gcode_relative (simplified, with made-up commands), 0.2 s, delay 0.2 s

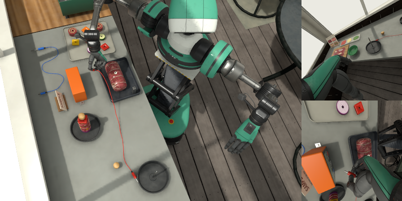R 430 -305 154, 74 27 -62, -66 10 -74, 0, tips 18 36 105, 19 56 107, 6 45 63, -10 43 56, -22 42 51. L 356 478 335, 0 0 -100, -100 0 0, 96, tips 15 12 123, 21 -106 124, 4 -106 125, -13 -107 122, -28 -104 102. Base. Camera 926 303 1422, -40 -18 -90, -60 80 10

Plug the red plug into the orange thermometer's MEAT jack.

T1 G91 G1 X-1.5 Y-15.7 Z-31.1 A-7.8 B-2.1 C10.6 S0.4
